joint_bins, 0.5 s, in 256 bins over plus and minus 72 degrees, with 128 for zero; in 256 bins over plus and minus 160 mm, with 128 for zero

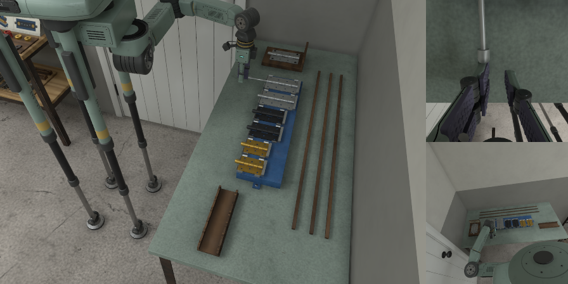R joints -87 93 81 121 83 97 154, 591 186 46, -1 0 -100, -15 -99 1, 20. Torso joints 606. Base. Camera 646 -913 869, -11 66 -75, 99 16 0

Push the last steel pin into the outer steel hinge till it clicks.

141 129 130 114 129 127 129 42 128 128 128 128
